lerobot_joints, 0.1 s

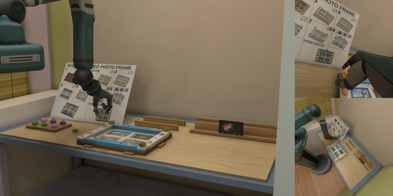R joints -21 65 119 -49 26, 500 201 898, 7 31 -95, 100 1 8, 23, tips 15 20 124, 15 73 126, 6 43 74. Torso joints 845. Base. Camera -268 -1136 1259, 60 78 -19, 79 -61 -1
{"j1.pos": -21.2, "j2.pos": 65.0, "j3.pos": 119.1, "j4.pos": -48.9, "j5.pos": 26.4, "grip.pos": 24, "thumb_x.pos": 14.8, "thumb_y.pos": 20.5, "thumb_z.pos": 124.3, "index_x.pos": 14.8, "index_y.pos": 73.4, "index_z.pos": 125.8, "middle_x.pos": 6.4, "middle_y.pos": 43.0, "middle_z.pos": 73.6, "t1.pos": 845.2, "forward.pos": 0.0, "left.pos": 0.0, "turn_left.pos": 0.0}

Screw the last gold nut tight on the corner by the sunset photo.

{"j1.pos": -24.1, "j2.pos": 65.2, "j3.pos": 120.0, "j4.pos": -49.7, "j5.pos": 16.2, "grip.pos": 24, "thumb_x.pos": 15.0, "thumb_y.pos": 20.5, "thumb_z.pos": 124.2, "index_x.pos": 14.9, "index_y.pos": 72.8, "index_z.pos": 126.0, "middle_x.pos": 6.3, "middle_y.pos": 43.2, "middle_z.pos": 73.7, "t1.pos": 845.2, "forward.pos": 0.0, "left.pos": 0.0, "turn_left.pos": 0.0}
